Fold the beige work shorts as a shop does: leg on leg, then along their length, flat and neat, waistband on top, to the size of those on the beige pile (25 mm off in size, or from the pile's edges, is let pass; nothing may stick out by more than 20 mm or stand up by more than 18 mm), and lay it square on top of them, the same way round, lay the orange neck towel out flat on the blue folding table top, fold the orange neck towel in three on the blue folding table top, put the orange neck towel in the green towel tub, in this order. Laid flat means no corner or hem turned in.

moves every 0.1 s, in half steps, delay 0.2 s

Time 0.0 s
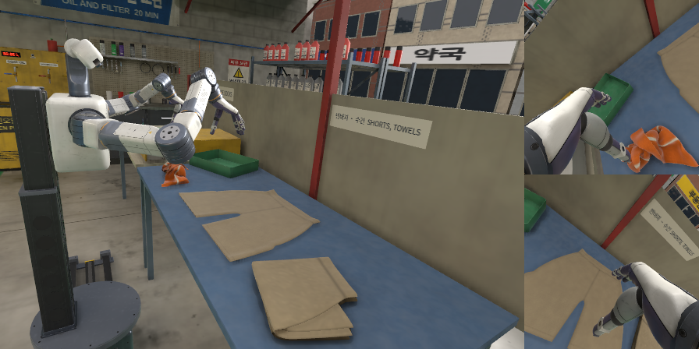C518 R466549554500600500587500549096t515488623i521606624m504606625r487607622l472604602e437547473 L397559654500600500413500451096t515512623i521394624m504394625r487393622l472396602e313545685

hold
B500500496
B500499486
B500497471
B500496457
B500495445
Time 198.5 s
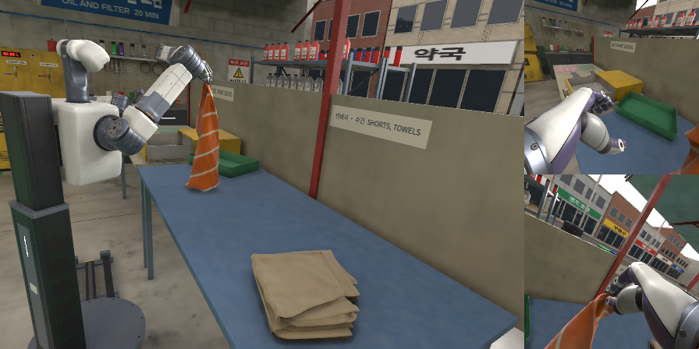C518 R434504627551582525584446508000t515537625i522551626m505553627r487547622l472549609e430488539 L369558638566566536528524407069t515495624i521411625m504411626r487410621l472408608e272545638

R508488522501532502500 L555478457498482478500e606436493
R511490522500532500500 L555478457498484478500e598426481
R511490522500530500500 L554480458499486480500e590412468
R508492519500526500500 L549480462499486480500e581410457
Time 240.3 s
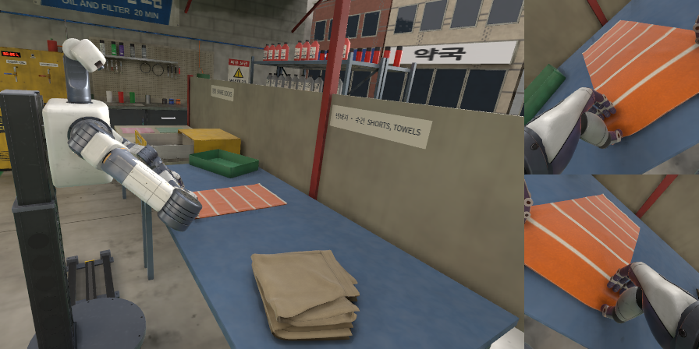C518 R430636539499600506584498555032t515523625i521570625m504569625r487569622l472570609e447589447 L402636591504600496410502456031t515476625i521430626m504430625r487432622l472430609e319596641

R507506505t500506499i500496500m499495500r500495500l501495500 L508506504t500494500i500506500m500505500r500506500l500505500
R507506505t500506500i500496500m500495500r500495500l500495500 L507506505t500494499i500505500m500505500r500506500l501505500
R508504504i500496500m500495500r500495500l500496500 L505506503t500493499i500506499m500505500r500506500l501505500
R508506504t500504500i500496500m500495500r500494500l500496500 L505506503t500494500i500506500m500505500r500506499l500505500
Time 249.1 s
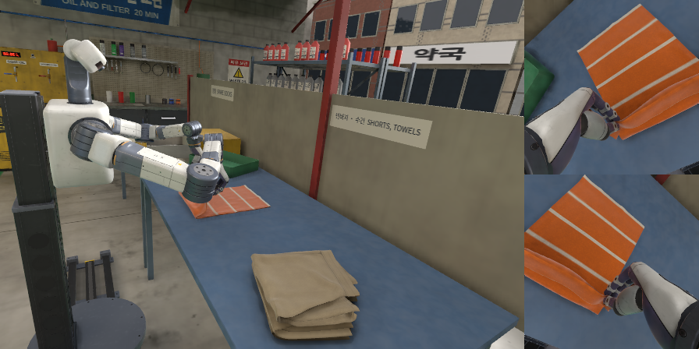C518 R452614551455588484577547543000t515537625i521552626m505549625r487547622l472549609e457574466 L423614602463588469423453457000t514463625i522450626m506449625r487453622l472451609e350576644

R538538521491506515500 L539538522491496515500
R534532519493506514500 L535532521492496512500
R525524515493504511500 L528524516493496511500
R521518513495502509500 L521520513496498508500
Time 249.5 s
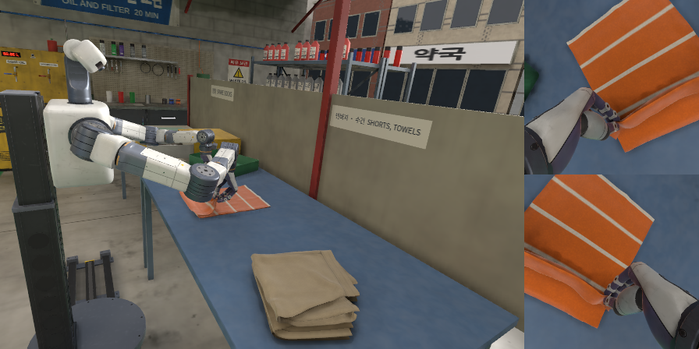C518 R460623556442579480571561536000t515537625i521552626m505549625r487547622l472549609e457577474 L432623607453579461433439459000t514463625i522450626m506449626r487453622l472451609e358578640

R514510507 L512510508
R505504503
L500500500
hold
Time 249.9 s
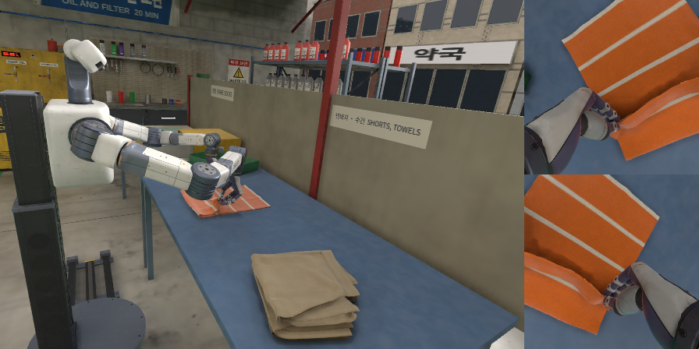C518 R464627559437575479567566534000t515537625i521552626m505549625r487547622l472549609e456577480 L436627609449575458436434460000t514463625i522450626m506449626r487453622l472451609e363579636

hold
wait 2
Rt505537481i498480490m500490495r500501500 Lt506460479i496522489l500499500
Rt503524489i499491495m500499498r499508501l498507501 L499498498498498501500t504474488i498510495m498502497r499492501l499493501
Rt501499498i500512501m500512500r498524503l498517502 L500500500t502500497i499489500m498486500r499479502l498481502
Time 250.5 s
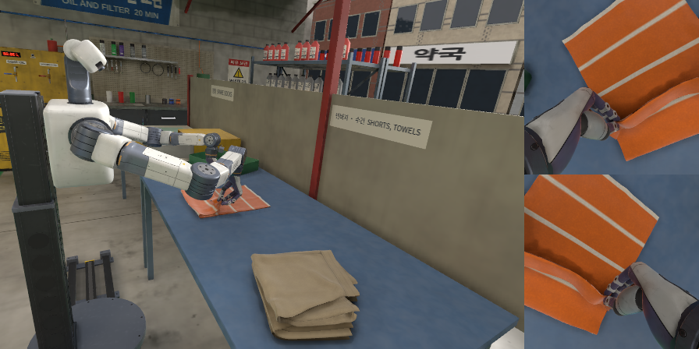C518 R464627559438575479568566534000t515537625i521552626m505549625r487547622l472549609e456577479 L436627609450576458436435459000t514463625i522450626m506449626r487453622l472451609e363579636

Rt500482500i499521500m500521501r500522500l500524500 L503500500t501518500i500479501m498480501r498472501l500475500
R504500502t500478500i500518499m501524500 L505500503t502523500i499476499m500483500r500481500l501483499
R508500504t499482501i500514499m501515500r502507498 L508500504m500487500r502492498
R514500507502500499500t500494500i500506500r501506499l501506499 L511500507502500499500t500507500i499494499r502498499l501495499
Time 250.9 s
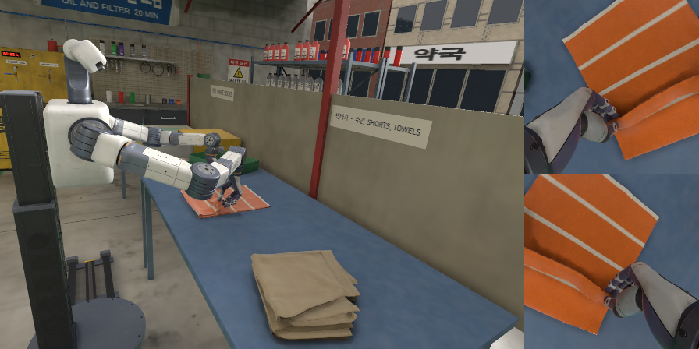C518 R464627559438575479568566534012t516534623i521563626m503561625r486567624l470565611e456577479 L436627609450575457437434459011t515465623i522440626m504437626r486433623l470433611e363579636

R515500509502498496500i500502500m500501500 L515502509502502496500t500501500m500497500
R520502512502498493500 L520502512505502493500t500499500r500499500
R524502514504496492500 L523502515506504492500
R528500516507496489500 L527500517507502489500
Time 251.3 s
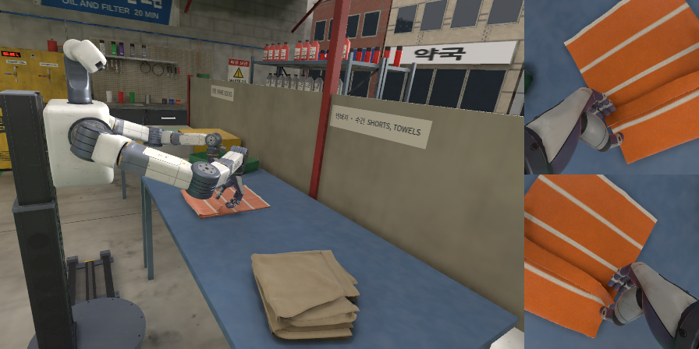C518 R466627560438576479568565534043t515518624i521576625m504575625r488575622l472577609e456577481 L438627610450576458436435459043t515483624i521424625m504424626r487425622l472423609e364578636

R531500516507498486500 L531502519507502489500
R534500519507498484500 L535500521510502487500
R536498519506496482500 L536496522513506484500
R539492522509494480500 L537490524513506481500
